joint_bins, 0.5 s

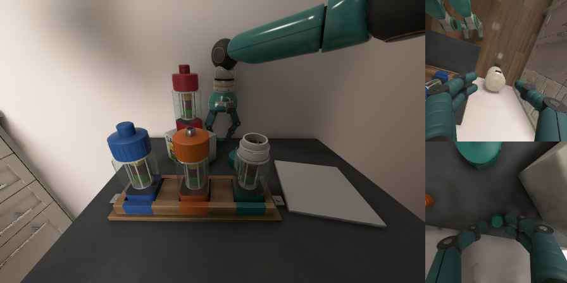R joints 78 44 -73 63 84 -79 -46, 578 -228 34, 0 0 -100, 16 99 0, 30, tips 0 -24 145, 12 23 147, -12 23 146. L joints 85 78 -61 118 104 -97 -38, 376 261 229, -7 4 -100, 15 99 3, 65, tips 0 41 145, 12 -40 147, -12 -40 147. Torso joints 480. Base. Head -22 30. Camera 192 -35 259, 80 -33 -50, -38 -92 0

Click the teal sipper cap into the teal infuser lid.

124 124 127 123 126 132 126 30 128 134 128 128 121 128 128 122 128 128 128 128 128 128 128 128 133 128 128 128 128 128 128 128 128 128 128 128 128 128 128 128
